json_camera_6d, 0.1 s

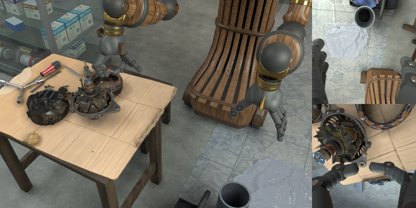R -148 -93 997, -14 83 54, 76 -26 60, 16, tips 0 -18 129, 23 101 131, 0 16 130, -23 102 130. L 301 56 910, 2 74 68, -88 -31 37, 126, tips 0 76 145, 23 -74 147, 0 -74 147, -23 -74 147. Camera 1242, -2 -73 -68
{"right": {"position": [-0.148, -0.093, 0.997], "rotation": [-0.637, -0.495, 0.591, 0.759, -0.265, 0.595], "gripper": 0.016, "thumb": [0.000, -0.018, 0.129], "index": [0.023, 0.101, 0.131], "middle": [0.000, 0.016, 0.130], "ring": [-0.023, 0.102, 0.130]}, "left": {"position": [0.301, 0.056, 0.910], "rotation": [-0.480, 0.602, -0.638, -0.877, -0.312, 0.366], "gripper": 0.126, "thumb": [0.000, 0.076, 0.145], "index": [0.023, -0.074, 0.147], "middle": [0.000, -0.074, 0.147], "ring": [-0.023, -0.074, 0.147]}}

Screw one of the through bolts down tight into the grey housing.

{"right": {"position": [-0.150, -0.086, 1.003], "rotation": [-0.745, -0.471, 0.472, 0.661, -0.430, 0.615], "gripper": 0.016, "thumb": [0.000, -0.018, 0.129], "index": [0.023, 0.104, 0.128], "middle": [0.000, 0.016, 0.131], "ring": [-0.023, 0.102, 0.130]}, "left": {"position": [0.301, 0.056, 0.911], "rotation": [-0.480, 0.602, -0.638, -0.877, -0.312, 0.365], "gripper": 0.126, "thumb": [0.000, 0.076, 0.145], "index": [0.023, -0.074, 0.147], "middle": [0.000, -0.074, 0.147], "ring": [-0.023, -0.074, 0.147]}}
